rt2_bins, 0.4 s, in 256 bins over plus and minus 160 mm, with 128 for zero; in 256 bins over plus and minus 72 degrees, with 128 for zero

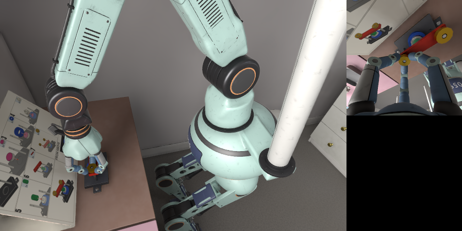R 372 85 83, 0 0 -100, -90 -43 0, 21, tips 0 -18 147, 17 9 147, -16 10 146. Base. Camera 247 471 610, -20 -72 -67, -97 22 5

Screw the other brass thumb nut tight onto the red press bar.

0 128 128 128 128 128 128 203 128 117 131 140 133 132 117 136 133 128 128 128
